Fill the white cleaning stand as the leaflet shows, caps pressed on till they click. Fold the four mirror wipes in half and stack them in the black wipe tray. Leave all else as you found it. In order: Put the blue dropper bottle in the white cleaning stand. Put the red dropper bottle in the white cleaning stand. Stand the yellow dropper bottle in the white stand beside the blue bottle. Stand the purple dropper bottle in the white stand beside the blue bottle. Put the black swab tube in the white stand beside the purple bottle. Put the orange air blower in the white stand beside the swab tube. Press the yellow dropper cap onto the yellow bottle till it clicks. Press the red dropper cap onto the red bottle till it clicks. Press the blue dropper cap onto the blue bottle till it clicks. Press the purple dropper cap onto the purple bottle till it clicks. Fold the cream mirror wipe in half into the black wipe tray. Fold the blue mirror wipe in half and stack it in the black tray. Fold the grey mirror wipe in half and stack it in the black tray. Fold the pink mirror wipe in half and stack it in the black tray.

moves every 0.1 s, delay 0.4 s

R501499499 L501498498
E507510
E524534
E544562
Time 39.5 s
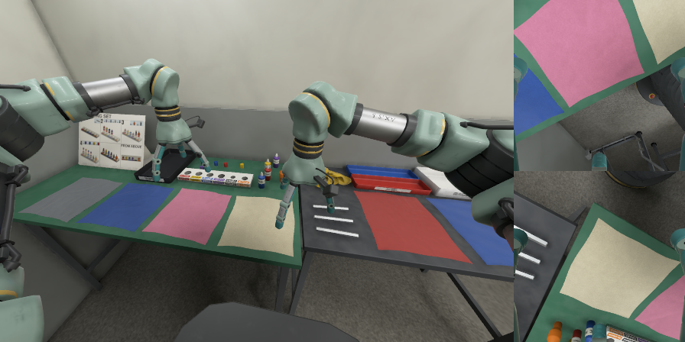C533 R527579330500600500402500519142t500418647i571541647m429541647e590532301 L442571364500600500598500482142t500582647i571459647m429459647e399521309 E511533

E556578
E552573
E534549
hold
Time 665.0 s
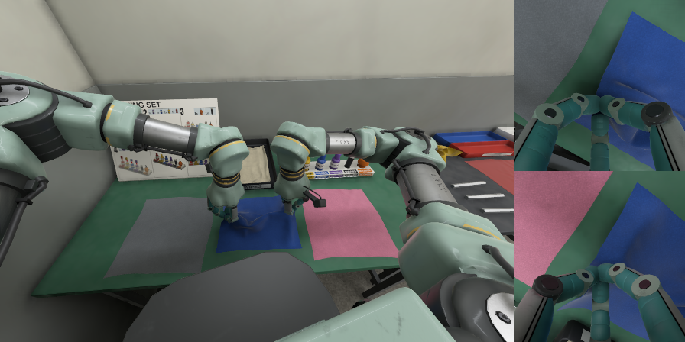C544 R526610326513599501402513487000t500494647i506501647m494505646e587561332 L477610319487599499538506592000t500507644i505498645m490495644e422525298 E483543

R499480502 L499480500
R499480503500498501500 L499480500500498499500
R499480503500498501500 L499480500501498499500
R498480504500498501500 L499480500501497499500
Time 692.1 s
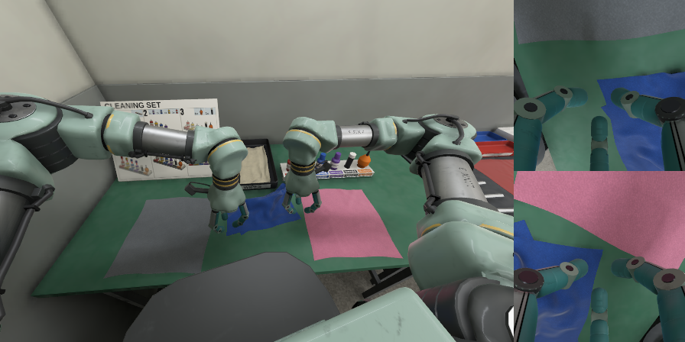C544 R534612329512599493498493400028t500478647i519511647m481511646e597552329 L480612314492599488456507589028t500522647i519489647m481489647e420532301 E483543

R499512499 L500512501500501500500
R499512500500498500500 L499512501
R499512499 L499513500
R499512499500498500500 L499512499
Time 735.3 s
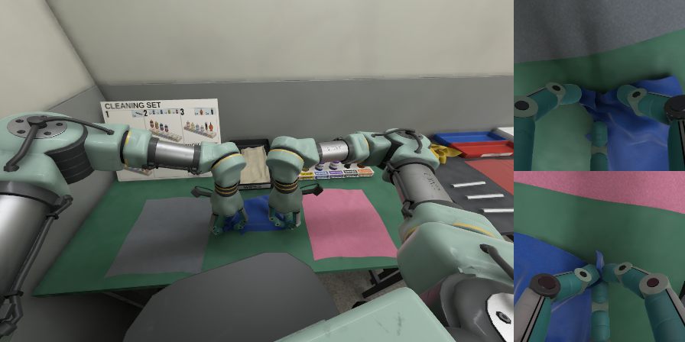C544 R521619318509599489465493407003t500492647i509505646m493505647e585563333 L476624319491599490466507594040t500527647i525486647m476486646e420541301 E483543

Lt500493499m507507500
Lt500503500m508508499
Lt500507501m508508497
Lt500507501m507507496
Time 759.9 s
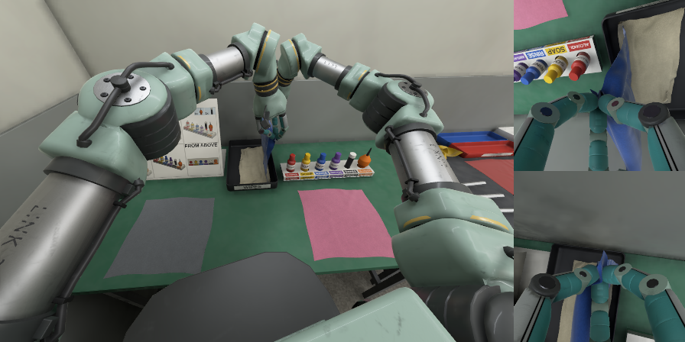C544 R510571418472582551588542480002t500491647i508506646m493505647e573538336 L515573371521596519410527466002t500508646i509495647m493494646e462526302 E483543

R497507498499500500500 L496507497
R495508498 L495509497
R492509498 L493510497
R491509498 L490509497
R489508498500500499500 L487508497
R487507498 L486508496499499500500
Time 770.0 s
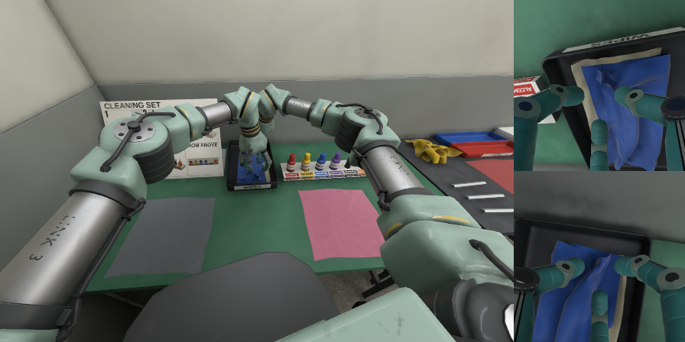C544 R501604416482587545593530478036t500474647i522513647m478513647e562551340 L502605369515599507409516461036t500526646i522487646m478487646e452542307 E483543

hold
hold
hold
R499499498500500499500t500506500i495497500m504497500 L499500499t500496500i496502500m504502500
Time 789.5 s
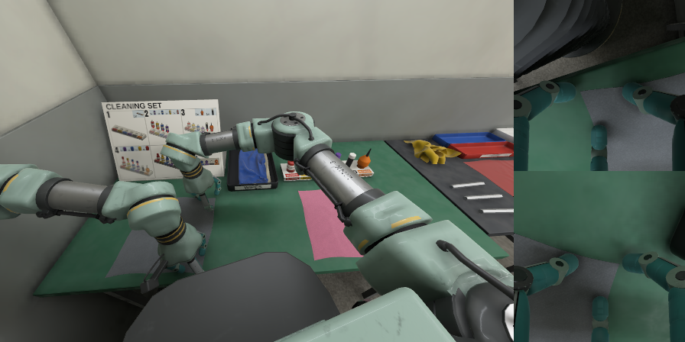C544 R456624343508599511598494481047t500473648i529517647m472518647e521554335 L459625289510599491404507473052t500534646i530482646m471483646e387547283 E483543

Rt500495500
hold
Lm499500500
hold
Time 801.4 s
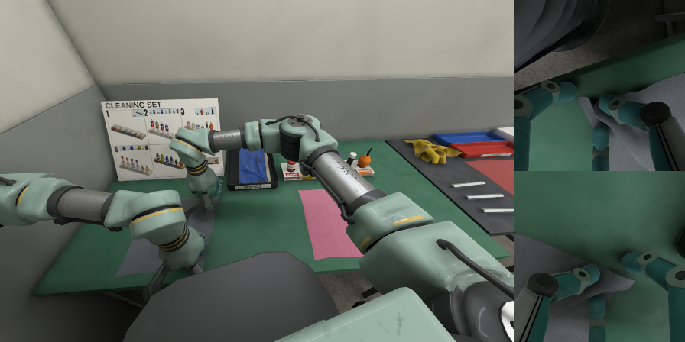C544 R457624343503600503598498482034t500491646i530517647m471513646e525556336 L459624289503600499403502474035t500509646i529483647m470485646e389554285 E483543

hold
Rm509500502
Rm510502502
Rm512504501
Rm513506501
Rm513507501
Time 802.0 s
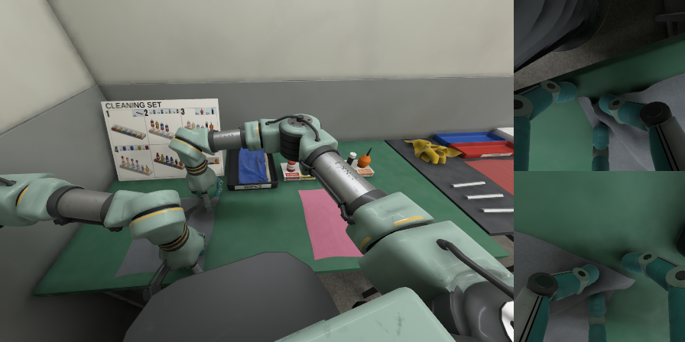C544 R457624342503600502598498482033t500490646i530517647m473512648e525556337 L459624289503600499403502474035t500509646i529483647m470485646e389554285 E483543

Rm514507501
Rm515507500
R504507504m515506498
R504508504502500500500
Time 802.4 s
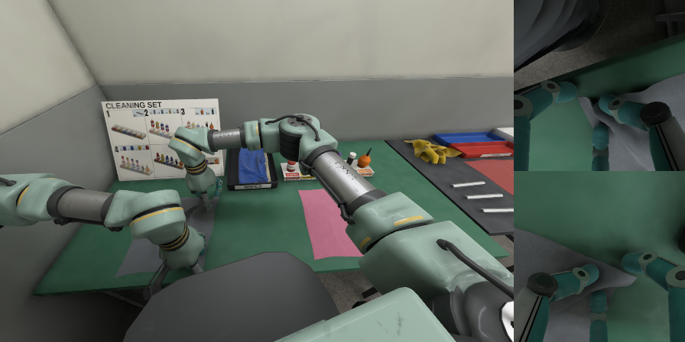C544 R456623342503600502598498482032t500490646i530517647m476513650e525556337 L459625289503600499403502474035t500509646i529483647m470485646e389554286 E483543

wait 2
Lm510504501
Lm508503502
hold
Lm508503502
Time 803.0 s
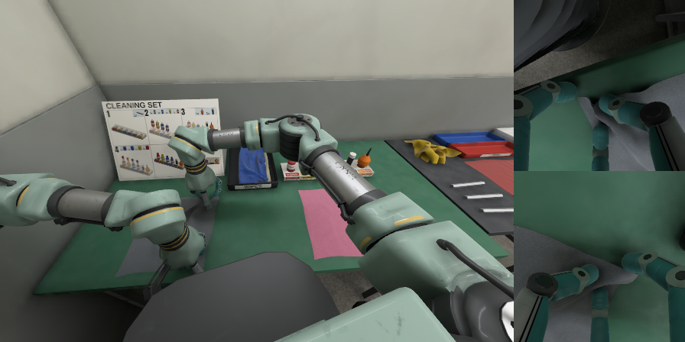C544 R456623342502600501598498482030t500490646i530517647m478514652e525556337 L459625289503600499403503474035t500509646i529483647m470485646e389554286 E483543

hold
Lm509503501
R504507505 Lm511504499
Lm512504498
Lm512505498
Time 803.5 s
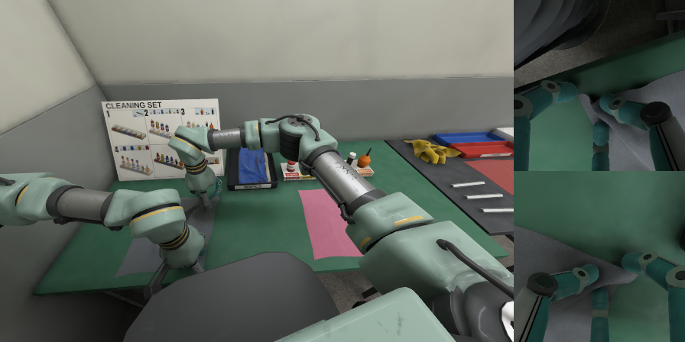C544 R456623342502600501598498482031t500490646i530517647m478514652e525556337 L459624290503600500403503474033t500509646i529483647m473487649e389554286 E483543

Lm512505498
Lm512505498
Rm514505498 L500505495m513505497
hold
Lm513505497
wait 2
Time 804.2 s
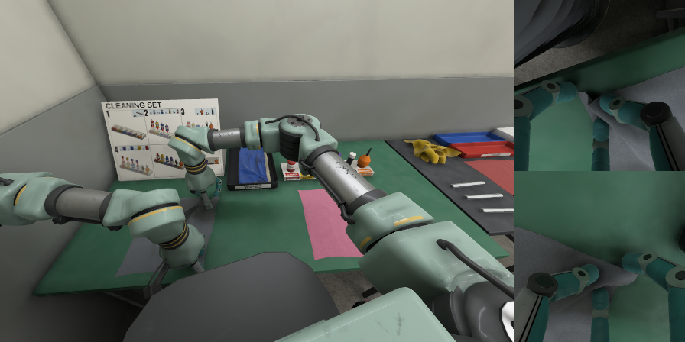C544 R456623342502600501598498482030t500490646i530517647m478514652e525556337 L459624290503600501404504474031t500509646i529483647m476489650e389554285 E483543

R504508503 L500505496m514505497
R504508502 L501505497
R505508500 L501505499m514506496
R505508500 L501505499m514506496
R505507499 L501505500
R505507499 L501505500
R505507499 L501505501
R505507498 L501504501
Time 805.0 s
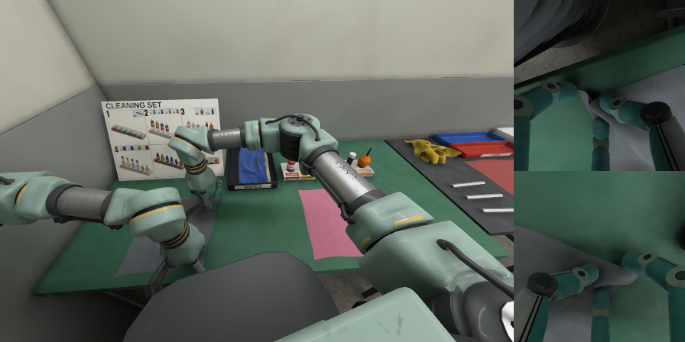C544 R456623341502600501598498482029t500490646i530517647m481513651e525556337 L459624291503600501404503474029t500509646i529483647m479490650e389554286 E483543

R505506498 L501504501
R505506497 L501504501
R505506498m506509500 L501503502
R504505498m508508499 L501503502
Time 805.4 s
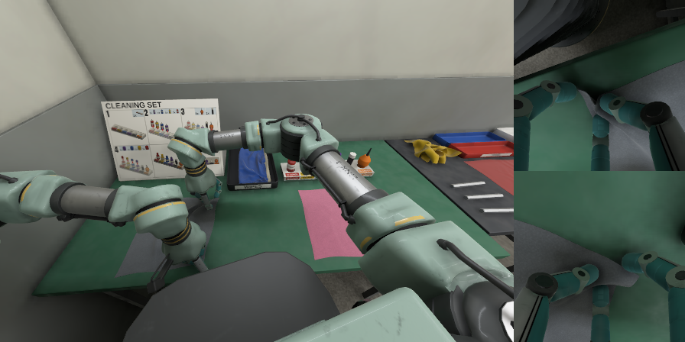C544 R457623340502600502598498482026t500490646i530517647m485511650e526556337 L460624292503600500403503474025t500510646i529483647m484492649e390554286 E483543

R504505498m509508499 L501503501
R504505498m509507499 L501502500
R504504499m509506499 L501502500
Rm509506499
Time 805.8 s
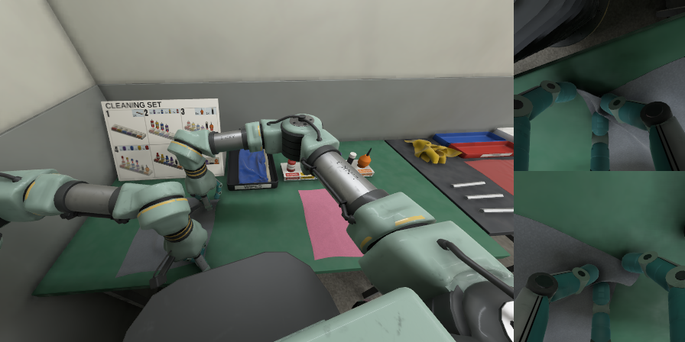C544 R457624339502600502598499482023t500490646i530517647m489509649e526556337 L460624294503600499403503474022t500510646i529483647m488494647e390554286 E483543

Rm508506499
hold
hold
hold
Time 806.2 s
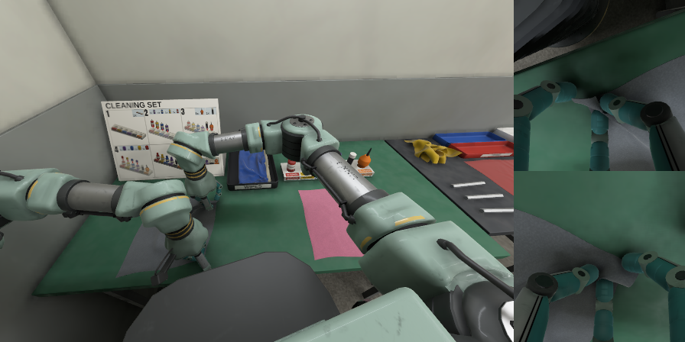C544 R458624338502600503598498482020t500490646i530517647m497510647e526557337 L460624294503600498403502474020t500510646i529483647m490495647e390554287 E483543

hold
Lt500495498m506503497
hold
hold
hold
Lm505503498
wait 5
R504503501
hold
R505503501
R506503500
hold
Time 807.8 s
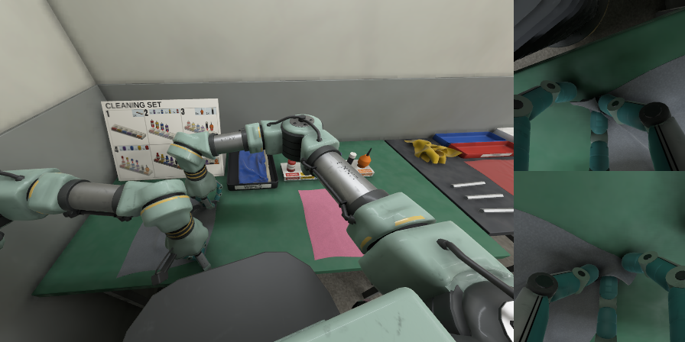C544 R458624337502600503598498482021t500490646i530517647m501511647e526557337 L460625295503600498403502474019t500508646i529483647m491495646e391554287 E483543

R506502499t500501500
Rt500503500
R506503499t500505500
Rt500507499
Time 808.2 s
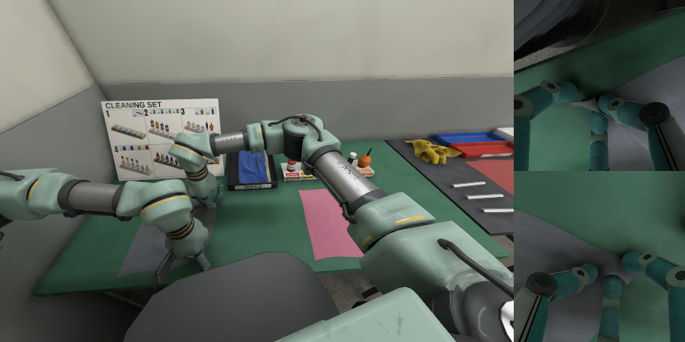C544 R458624337502600503598499482025t500489647i530517647m504515646e527557337 L460625295503600498403502474019t500508646i529483647m491495646e391554286 E483543

Rt500509497
Rt500509496
Rt500506495
Rt500499498
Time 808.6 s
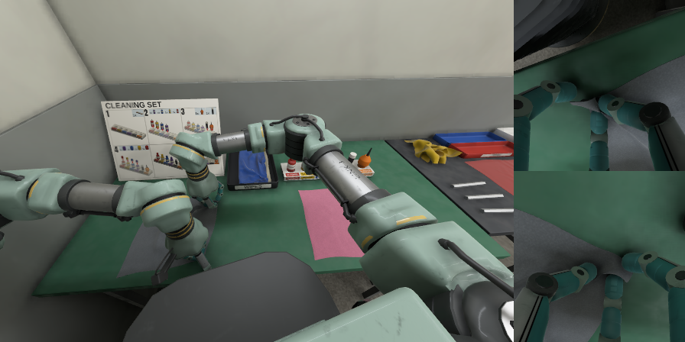C544 R459624337501600504598499482025t500489648i530517647m504515646e528557337 L460625294503600498403502474019t500508646i529483647m491495646e391554286 E483543

Rt500494502
Rt500494503
hold
hold
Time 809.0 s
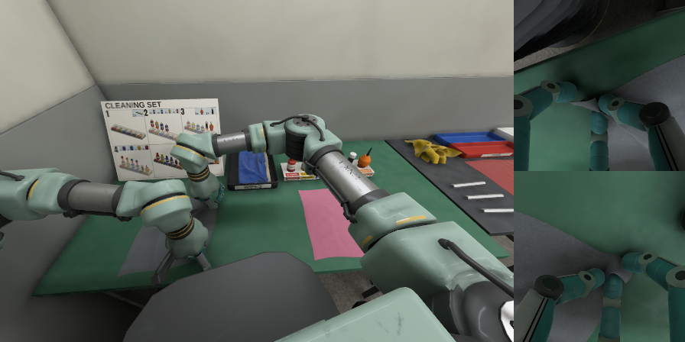C544 R460625337502600503598498482018t500497643i530517647m505513645e528557337 L460624294503600498403502474019t500508646i529483647m491495646e391554286 E483543

Rt500503499m499491497
Rm490491500
Rm486493502
Rt500502500m491491500
Rt500503499m495493499
Rt500505499m498494499
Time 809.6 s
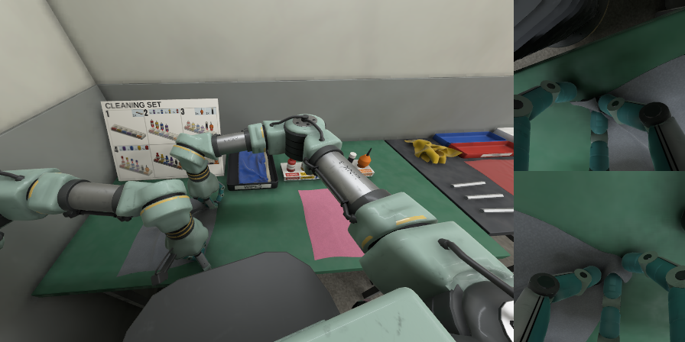C544 R459625337502600503598498482018t500494645i529517647m504509644e528557337 L460624294503600498403502474019t500508646i529483647m491495646e390554286 E483543

Rt500507498
Rt500508497m500494499
hold
hold
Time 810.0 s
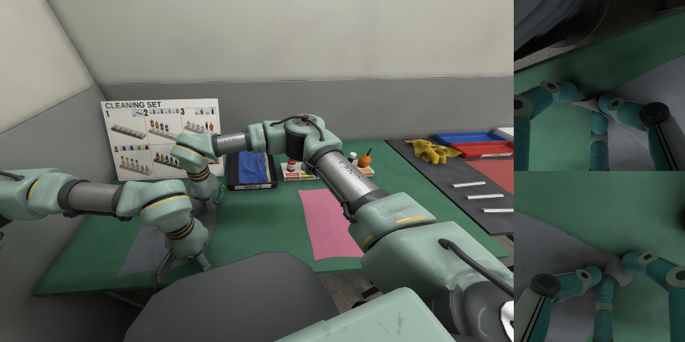C544 R459625337502600503598498482017t500494645i530517647m496508645e528557337 L460624294503600498403502474019t500508646i529483647m491495646e390554286 E483543

R502501500 L501500498
R502500500t500506496
R502498500t500505496 L501498499
R502496500t500504497 L501496499
R502494499t500502499 L501494499
R501492499t500502499 L501493499
R501492499t500502499 L501493498
R501493499t500502499 L501493499
R501495499
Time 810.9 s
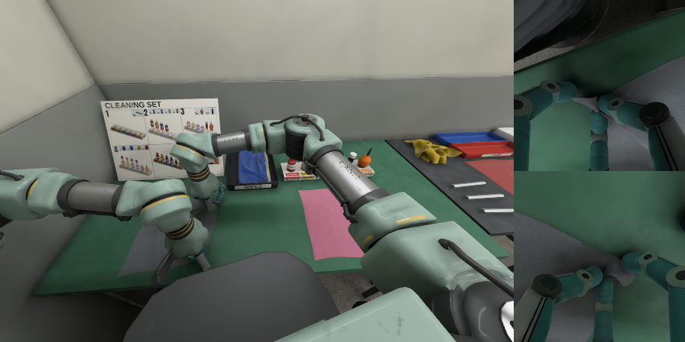C544 R460624337503600503598498482017t500494645i530517647m496508645e528556337 L460624294503600498403502474019t500508646i529483647m491494646e391553286 E483543

R501496499 L501496499
hold
hold
hold
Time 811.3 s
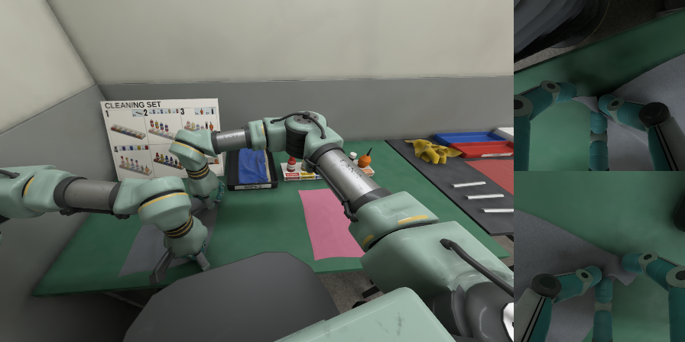C544 R460622337503600503598498482017t500493646i530517647m496507645e528555337 L460622294503600498403502474019t500508646i529483647m491494646e390552286 E483543

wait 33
Li491505500
Li493504502
Li493504502
Li493504501
Li491505499
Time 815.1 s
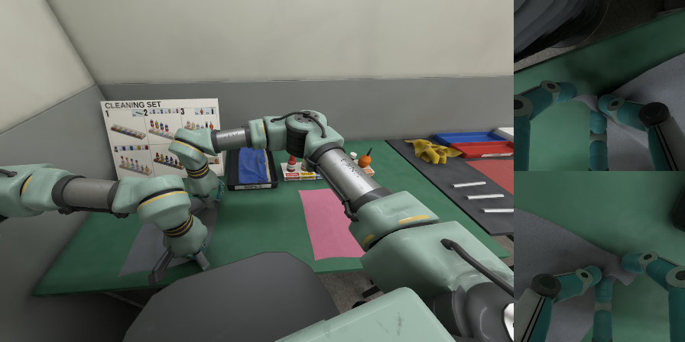C544 R460621337503600503598498482017t500493646i530517647m496507645e528554337 L460621294503600498403502474018t500508646i529483647m492494646e390552286 E483543

Li490506498
Li489506498
Li489506497
Li491505497
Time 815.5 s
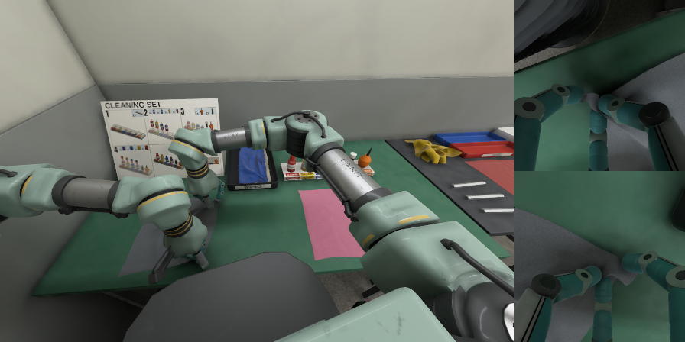C544 R460621337503600503598498482017t500493646i530517647m496507645e528554337 L460621294503600498403502474011t500508646i520489648m492494646e390552286 E483543

hold
hold
Ri493496502
hold
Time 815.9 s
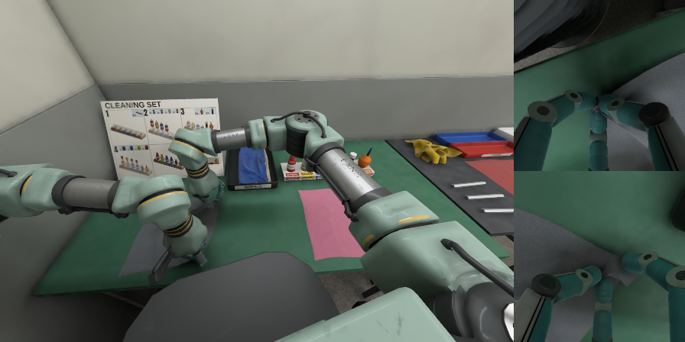C544 R460621337503600503598498482017t500493646i530517647m496507645e528554337 L460621294503600498403502474003t500508646i510495647m492494646e390552286 E483543

Ri493496502
Ri491495500
Ri490494499
Ri489494498
Ri488494497
Ri489494496
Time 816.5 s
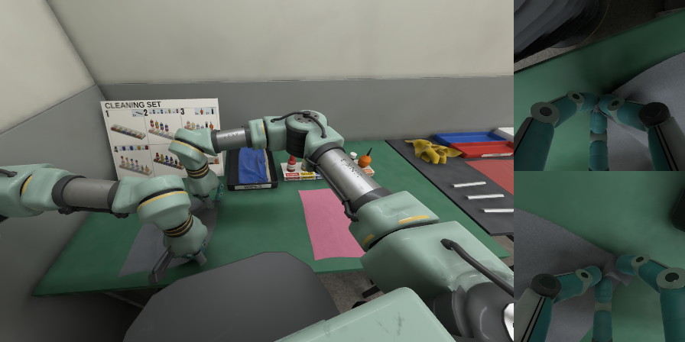C544 R460621337503600503598498482012t500493646i523513649m496507645e528554337 L460621294503600498403502474003t500508646i510495647m492494646e390552286 E483543

hold
hold
hold
hold
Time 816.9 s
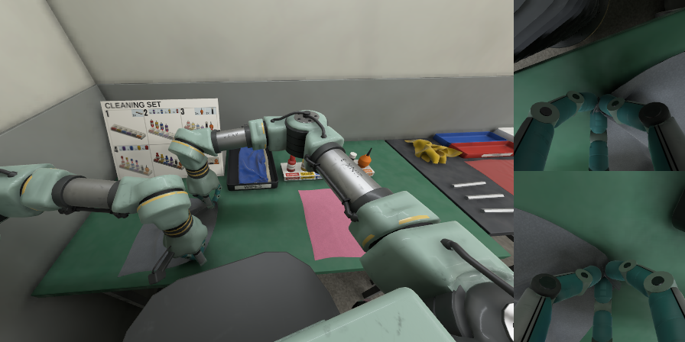C544 R460621337503600503598498482003t500493646i512507648m495507645e528554337 L460621294503600498403502474003t500508646i510495647m492494646e390552286 E483543

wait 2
R500497499 L501497500
R500495499 L500495500
R500492500501501501500 L500492500
R500490500 L500490499501501499500
R500488500502501501500 L500488499
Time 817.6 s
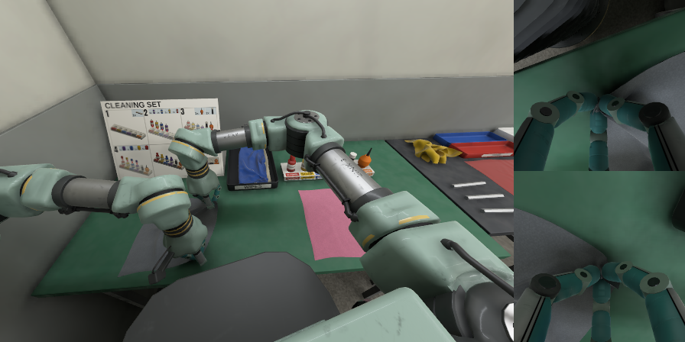C544 R460621337503600503598498482003t500492646i511506647m495506646e528554337 L460621294503600498403502474003t500508646i510495647m492494646e390552286 E483543

R500487499502501501500 L500487499
R500487499502502502500 L500487500
R500487500 L501487500501501499500
R500486500501502502500 L501487500
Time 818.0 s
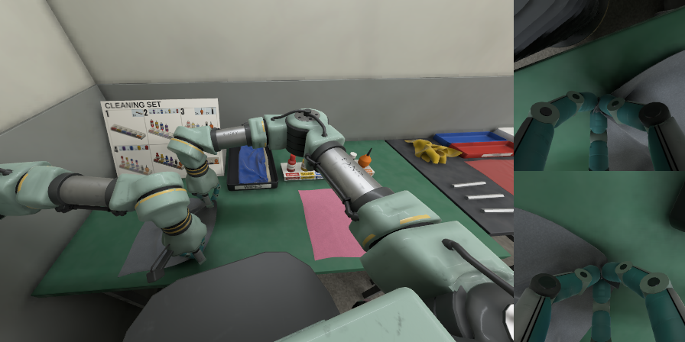C544 R459619337502600504598499481003t500492646i511506647m495506646e528552337 L460619294503600498403503475003t500508646i510495647m492494646e390550285 E483543

R499486500 L501486499
R499486499502501501500 L500486499501501500500
R499487500502501501500 L500486500501502499500
R500486500502502502500 L500487500
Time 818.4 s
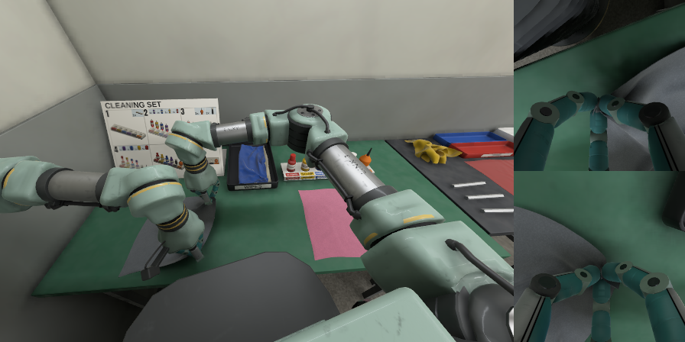C544 R459615337500600506598501479003t500492646i511506647m495506646e529550337 L460615294504600499403504475003t500508646i510495647m492494646e389547284 E483543

R500487500502502502500 L500487500
R500488499 L500488500
R500490499501501501500 L500489499501501500500
R500491499501501501500 L500492499
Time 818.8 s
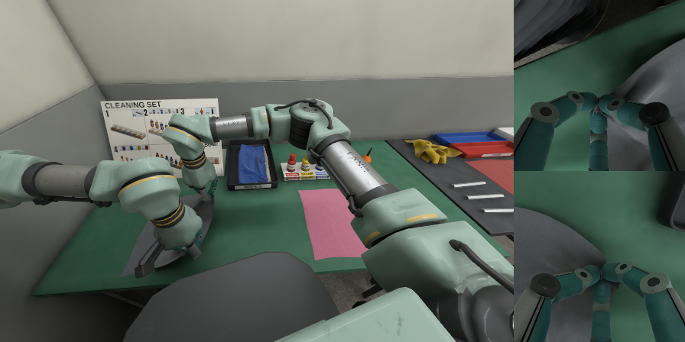C544 R458610338499600508597503478003t500492646i511506647m495506646e529547337 L460610294505600500403505477003t500508646i510495647m492494646e388544283 E483543

R500493500 L501494499
hold
hold
hold
